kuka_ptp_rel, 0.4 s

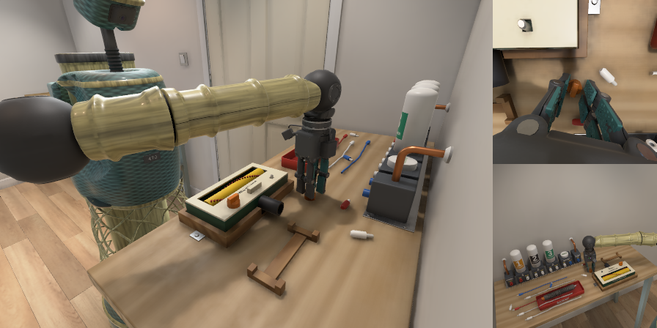R joints 102 10 89 87 101 92 -93, 722 179 35, 0 0 -100, 18 98 0, 28. Torso joints 444. Camera 984 -297 335, -66 63 -41, 70 71 -3

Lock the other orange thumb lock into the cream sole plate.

PTP_REL {A1 -0.10, A2 -0.07, A3 -0.12, A4 -0.09, A5 -0.09, A6 -0.12, A7 -0.04}
GRIP(0.0)
